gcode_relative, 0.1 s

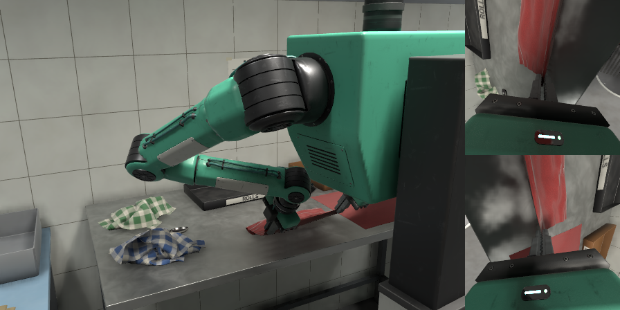R 349 -211 56, 57 0 -82, 82 0 57, 2. L 346 60 57, 58 -1 -82, -82 -1 -58, 7. Base. Camera -508 642 567, 85 -46 -27, -48 -87 -3

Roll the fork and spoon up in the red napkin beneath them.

T1 G91 G1 X-0.8 Y-0.1 Z-7.0 A0.0 B0.0 C0.0 S4.6
T2 G91 G1 X-0.9 Y0.1 Z-7.0 A0.0 B0.0 C0.0 S6.8
